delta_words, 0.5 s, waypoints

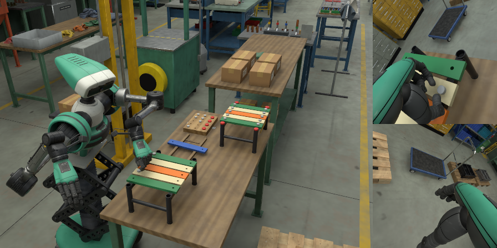R -432 874 1062, 0 100 1, 52 0 -85, 96, tips 15 -12 123, 21 106 124, 4 106 125, -13 107 122, -28 104 102. L -233 1003 1396, -2 100 -3, -45 2 89, 9, tips 17 -29 107, 18 -62 108, 7 -44 65, -10 -42 59, -22 -41 53. Base. Camera 1179, -1 48 88, 100 2 0

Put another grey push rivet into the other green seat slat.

R right 0 L right 97 up 25 away 153 cw 2 open 6t500503500i499494500m499500508r500503506l500500505 B500500500
